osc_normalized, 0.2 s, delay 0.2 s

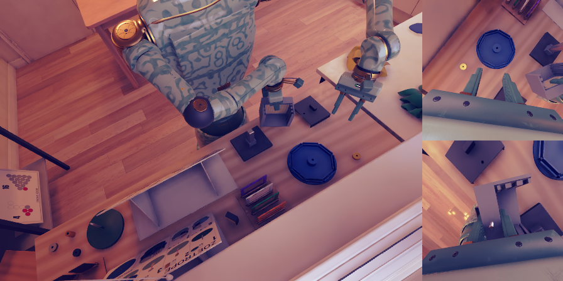R 309 149 848, 0 17 -99, 87 -48 -8, 30. L 516 254 935, 18 -39 -90, -90 -43 0, 42. Base. Camera 777 -241 1609, -52 10 -85, 45 88 -17

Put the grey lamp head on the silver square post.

[-0.021, -0.038, 0.051, -0.064, 0.037, -0.403, 1.00, 0.000, 0.000, 0.000, 0.000, 0.000, 0.000, 0.23, 0.000, 0.000, 0.000]
